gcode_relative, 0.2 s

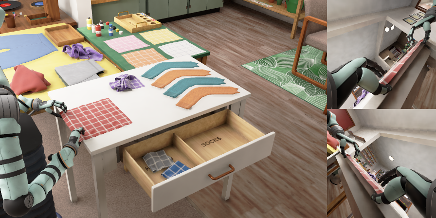R 348 -61 855, 53 55 -64, 45 46 77, 31, tips 13 18 105, 18 62 106, 3 62 105. L 347 173 856, 62 -45 -64, -52 38 -77, 31, tips 13 -18 105, 18 -62 105, 3 -62 105. Base. Camera -34 -1321 1853, 46 70 -55, 84 -54 2

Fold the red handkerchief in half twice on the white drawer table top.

T1 G91 G1 X-1.4 Y-2.2 Z0.6 A0.0 B0.0 C0.0 S22.0
T1 M100 (thumb) 0.1 3.3 0.0
T1 M100 (index) 0.0 -3.9 0.0
T1 M100 (middle) 0.0 -3.8 0.0
T2 G91 G1 X-1.1 Y1.2 Z0.8 A0.0 B0.0 C0.0 S22.5
T2 M100 (thumb) 0.1 -3.9 0.1
T2 M100 (index) 0.0 4.6 0.0
T2 M100 (middle) 0.0 3.8 0.0
